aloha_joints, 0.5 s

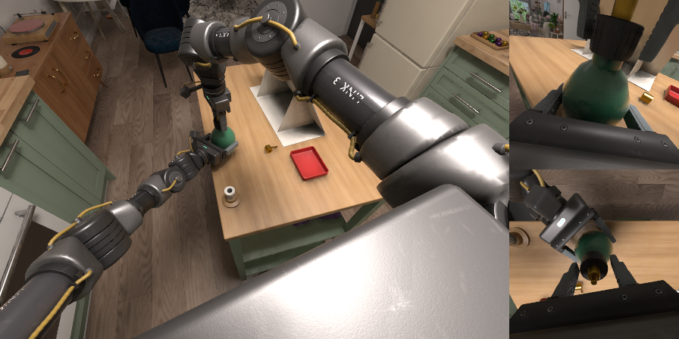R joints 98 -1 -133 44 -63 35 -133, 679 -152 140, 0 0 -100, 100 7 0, 57. L joints 51 -4 -80 41 1 12 -128, 683 -158 46, 53 -82 -22, -84 -54 0, 92. Torso joints 825. Base. Head -24 55. Camera 116 -30 651, 53 -24 -82, -41 -91 0
[0.889, -0.062, -1.395, 0.724, 0.022, 0.209, -2.240, 0.83, 1.705, -0.019, -2.313, 0.774, -1.098, 0.609, -2.315, 0.52, 0.825, 0.000, 0.000, 0.000, -0.422, 0.955]

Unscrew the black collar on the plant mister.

[0.888, -0.065, -1.395, 0.715, 0.023, 0.214, -2.241, 0.74, 1.632, -0.028, -2.110, 0.611, -1.291, 0.473, -1.446, 0.52, 0.827, 0.000, 0.000, 0.000, -0.422, 0.955]
